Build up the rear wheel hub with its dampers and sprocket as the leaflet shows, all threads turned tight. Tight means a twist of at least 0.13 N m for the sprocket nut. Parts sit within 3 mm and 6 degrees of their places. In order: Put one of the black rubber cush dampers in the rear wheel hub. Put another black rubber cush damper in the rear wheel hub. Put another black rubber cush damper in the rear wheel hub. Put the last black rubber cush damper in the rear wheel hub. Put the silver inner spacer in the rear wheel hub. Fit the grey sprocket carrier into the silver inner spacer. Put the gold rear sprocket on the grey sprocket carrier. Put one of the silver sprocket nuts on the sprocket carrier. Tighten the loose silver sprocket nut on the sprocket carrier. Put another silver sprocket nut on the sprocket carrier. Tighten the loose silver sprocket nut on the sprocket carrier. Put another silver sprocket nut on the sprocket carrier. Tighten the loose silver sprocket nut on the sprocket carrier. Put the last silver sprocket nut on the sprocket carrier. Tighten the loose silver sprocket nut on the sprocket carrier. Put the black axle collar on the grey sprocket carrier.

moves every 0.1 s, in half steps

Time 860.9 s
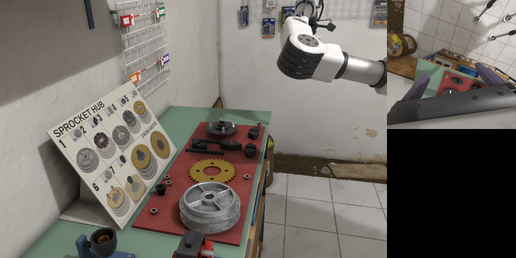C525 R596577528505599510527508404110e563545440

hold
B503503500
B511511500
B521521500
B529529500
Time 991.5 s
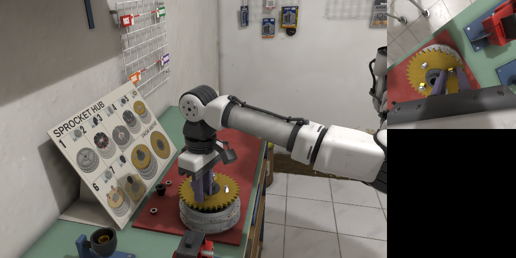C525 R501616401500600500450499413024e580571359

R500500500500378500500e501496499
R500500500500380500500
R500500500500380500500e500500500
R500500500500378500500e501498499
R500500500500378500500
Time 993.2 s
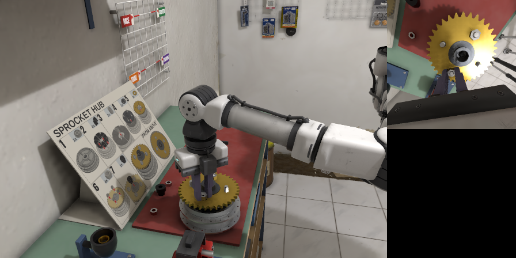C525 R501615401500600500591501540016e580570359

R500500500500550500500
R500500500500598500500e499500499
R500500500500620500500
R500500500500622500500e499498499
R500500500500622500500
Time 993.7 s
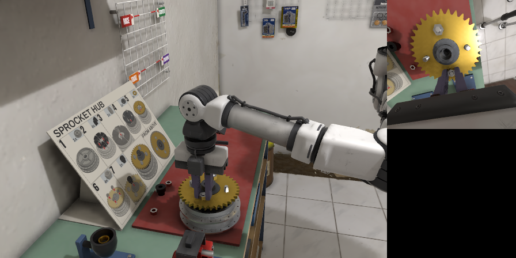C525 R501616401500600500589500455016e580571359

R500500500500622500500e501498499
R500500500500622500500
R500500500500622500500e501498499
R500500500500622500500
R500500500500622500500e501498499
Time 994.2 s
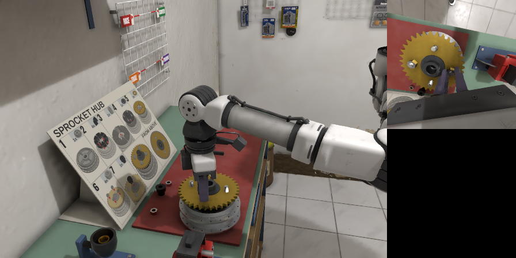C525 R501616401500600500501500400016e580571359

R500500500500622500500
R500500500500624500500e500500500
R500500500500624500500
R500500500500622500500e501496499
R500500500500622500500
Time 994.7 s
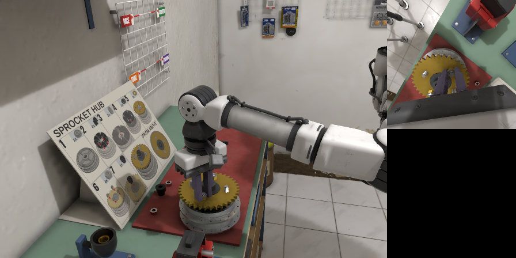C525 R501616401500600500411500454016e580571359

R500500500500622500500e501496499
R500500500500622500500
R500500500500622500500e501498499
R500500500500622500500
R500500500500622500500e501498499
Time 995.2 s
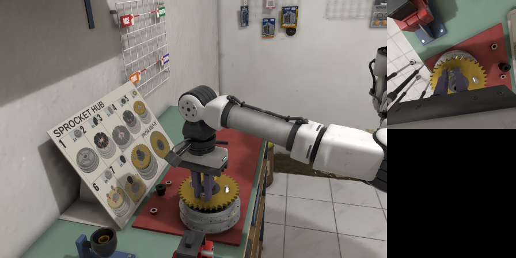C525 R501616401500600499418500558016e580571359

R500500500500622500500
R500500500501622501500e501498499
R500500500500622500500
R500500500500614500510
R500500500500574500508
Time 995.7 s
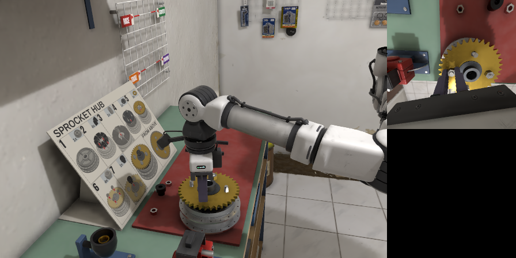C525 R501616401500600499509501600017e580571359

R500500500500530500500
hold
R500500500
hold
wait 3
R500500500500452500500e501492499
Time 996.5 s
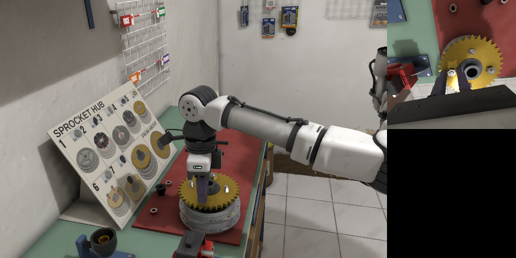C525 R501616401500600499515501599024e580572359

R501500501501404499500
R501500499500380500500e500500500
R500500500500378500500e501496499
R500500500500378500500
R500500500500378500500
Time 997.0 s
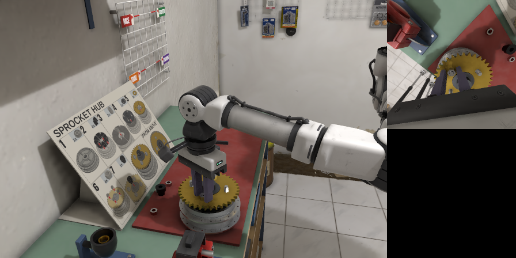C525 R501616401500600500426500567024e580571359

R500500500500378500500e501498499
R500500500500380500500
R500500500500380500500e501494499
R500500500500378500500
R500500500499378499500
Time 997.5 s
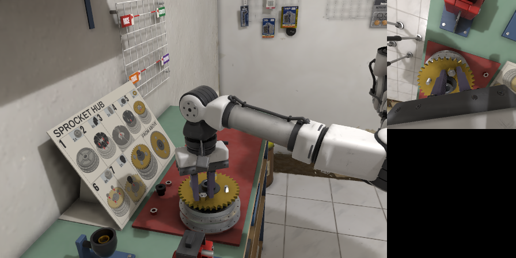C525 R501616401499600500406499465024e581571359

R500500500501378499500e497498500
R500500500501378499500
R501500499500378500500
R500500500500380500500e499498499
R500500500500380500500
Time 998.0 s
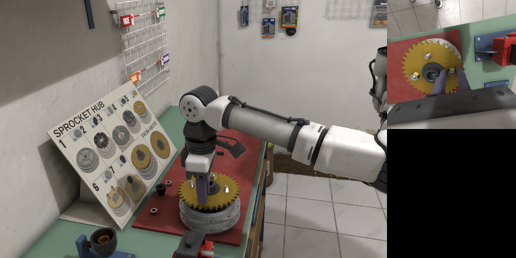C525 R501616401499600500488500401024e581571359

R500500500500378500500e501496499
R500500500501378499500
R500500500501378499500e497496500
R500500500500378500500
R500500500499380499500e501498499
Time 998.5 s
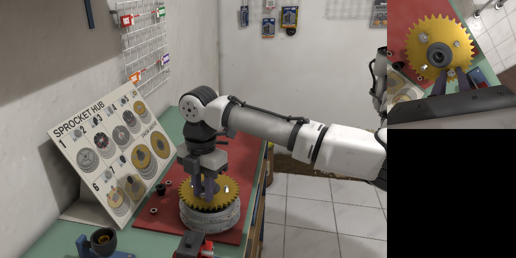C525 R501616401500600500583500444024e581571359

R500500500500380500500
R500500500500378500500e499498499
R500500500500386500483
R500500500500426500500
hold
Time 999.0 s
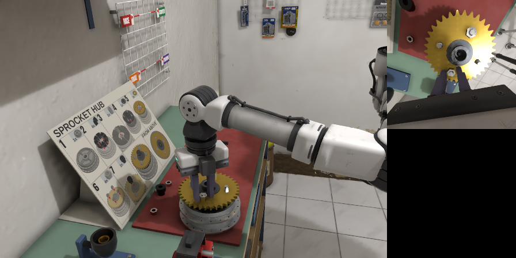C525 R501616401500600500594500535024e580571359

hold
hold
hold
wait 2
R500500500500548500500e500494497
R500500500500598500500
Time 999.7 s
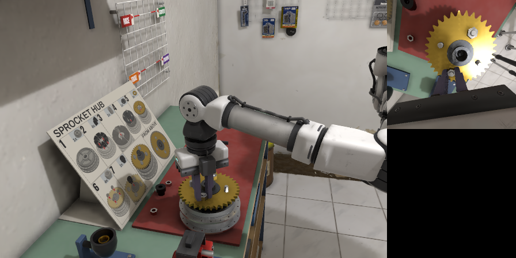C525 R501616401499600500597501526016e581571359

R500500500500620500500e499498499
R500500500500622500500
R500500500500622500500e499498499
R500500500500622500500
R500500500500622500500e501498499
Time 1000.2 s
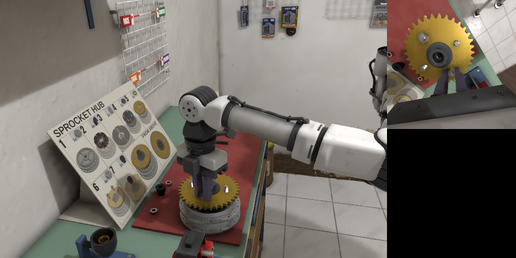C525 R501616401500600500567500426016e580571359

R500500500500622500500
R500500500500622500500e501498499
R500500500500622500500
R500500500500622500500e500500500
R500500500500622500500
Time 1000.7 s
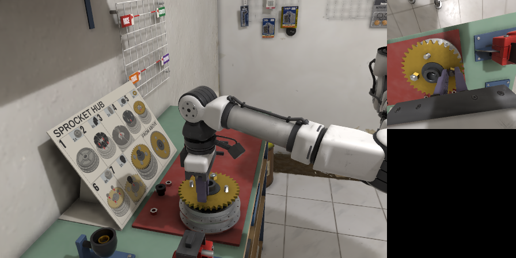C525 R501616401500600500465500406016e580571359

R500500500500622500500e501496499
R500500500501624501500
R500500500501624501500e501498499
R500500500500622500500
R500500500500622500500e500500500
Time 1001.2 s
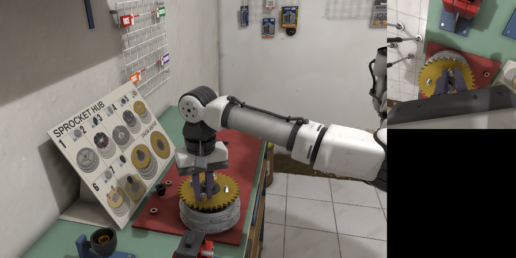C525 R501616401500600500401500489016e580571359

R500500500500622500500
R500500500501622501500e501496499
R500500500501622501500
R500500500501622501500
R500500500500622500500e500502500
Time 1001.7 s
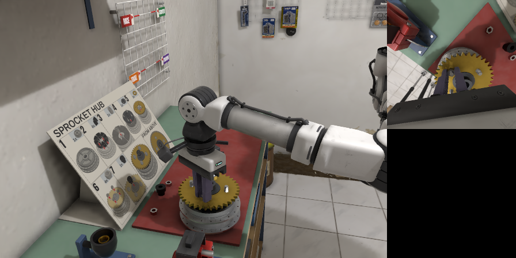C525 R501616401500600500445500583016e580572359

R500500500501622501500
R500500500501614501510e501494499
R500500500500574500508
R500500500500530500500
hold
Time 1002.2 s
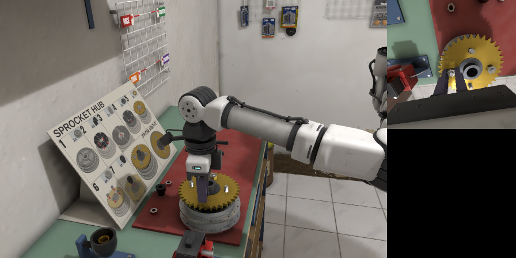C525 R501616401500600500518500598016e580571359

hold
hold
hold
hold
R500500500500452500500
R501500499499402501500
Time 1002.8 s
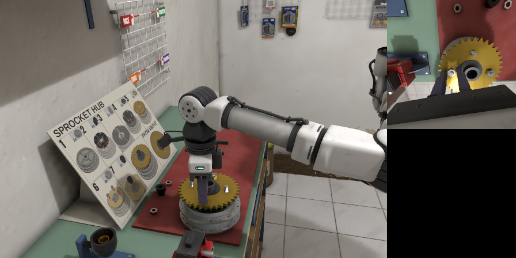C525 R501616401500600500496500600024e580571359

R500500500499380501500e500502500
R500500500500380500500e501492499
R500500500500378500500
R501500499500378500500
R500498500500378500500e500502500
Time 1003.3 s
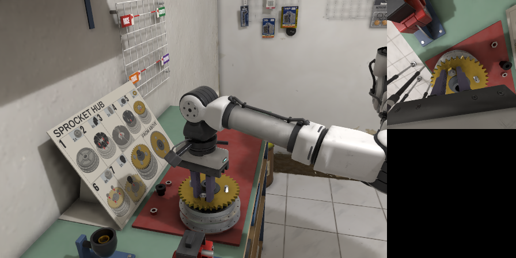C525 R501616401499600499410500543024e581572359

R500500500500378500500
R500500500500378500500e501494499
R500502500500380500500
R500500500500380500500e500498500
R500500500500378500500
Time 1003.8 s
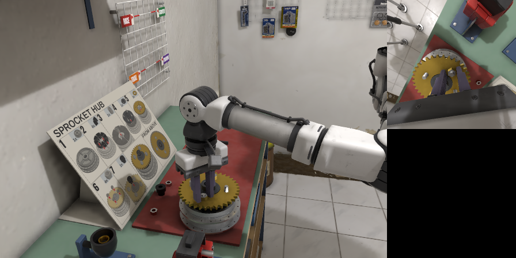C525 R501616401500600499420499440024e581571359

R500500500500378500500e500500500
R500500500500378500500
R500500500500380500500e501494499
R500500500501380501500
R500500500501378501500
